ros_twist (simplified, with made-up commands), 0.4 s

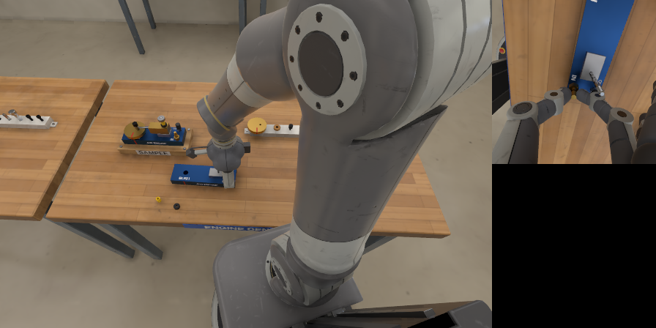R 381 84 66, 0 0 -100, 98 -19 0, 6, tips 0 -16 176, 30 120 161, 0 13 177, -30 120 161. Base. Camera 7 137 720, 51 -15 -85, -28 -96 0

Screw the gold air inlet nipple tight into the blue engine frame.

twist: {linear: {x: 0.000, y: 0.000, z: -0.001}, angular: {x: 0.00, y: 0.00, z: -1.82}}
gripper: {position: 0.000}
thumb: {thumb_x: 0.000, thumb_y: 0.002, thumb_z: -0.001}
index: {index_x: 0.000, index_y: -0.024, index_z: 0.015}
middle: {middle_x: 0.000, middle_y: 0.003, middle_z: -0.001}
ring: {ring_x: 0.000, ring_y: -0.024, ring_z: 0.015}
cmd_vel: {linear: {x: 0.000, y: 0.000}, angular: {z: 0.000}}
